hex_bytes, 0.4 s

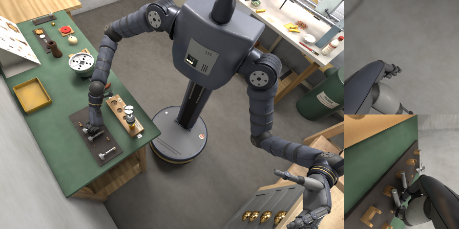R -322 931 378, -63 70 -34, 61 17 -78, 0, tips 15 35 124, 16 55 126, 7 43 71, -10 40 63, -21 39 57. L 333 450 30, -100 -4 4, 3 23 97, 96, tips 15 12 123, 21 -106 124, 4 -106 125, -13 -107 122, -28 -104 102. Base. Camera 962, 10 88 46, 99 -12 0

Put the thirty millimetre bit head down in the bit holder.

77F7D17417CD9538D7FFF8008008008008008008008017DB8017FE7DF8068097E2800800800800800800000800800800800800800800800800800800800800800800800800800
